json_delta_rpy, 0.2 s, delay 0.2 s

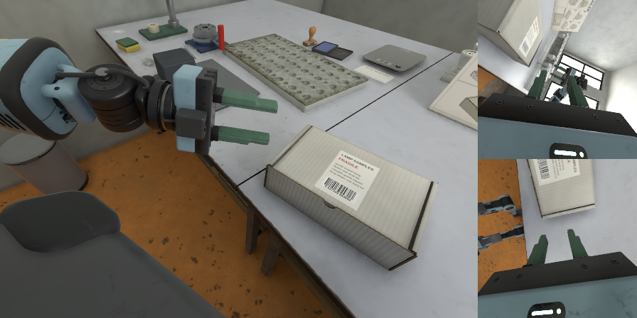R 491 -158 944, 4 26 -97, 99 -12 1, 40. L 451 145 951, 46 -88 -12, 21 -2 98, 40. Base. Head 33 48. Camera 228 43 1143, 56 37 -74, 55 -84 0

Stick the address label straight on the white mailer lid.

{}
